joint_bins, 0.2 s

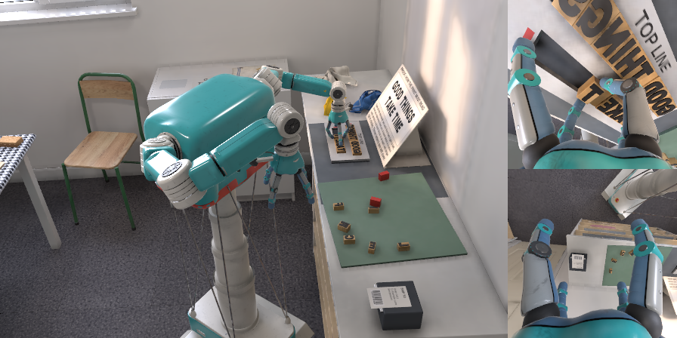R joints 99 53 -60 90 -72 110 154, 447 -182 439, -1 0 -100, 0 100 0, 126, tips 0 -73 123, 72 0 123, 0 72 123, -72 0 123. L joints -48 53 34 97 -108 77 9, 86 665 34, 6 -5 -100, 78 62 1, 35, tips 0 24 123, 90 0 113, 0 -24 124, -89 0 114. Torso joints 546. Base. Camera 1110 -1042 1288, -55 60 -58, 77 63 -8

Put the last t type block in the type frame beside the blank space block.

128 128 128 127 128 128 128 255 128 128 128 128 128 128 128 128 128 128 128 128 130 129 125 130 126 129 133 40 128 128 128 128 128 128 128 128 128 128 128 128 128 128 128 128
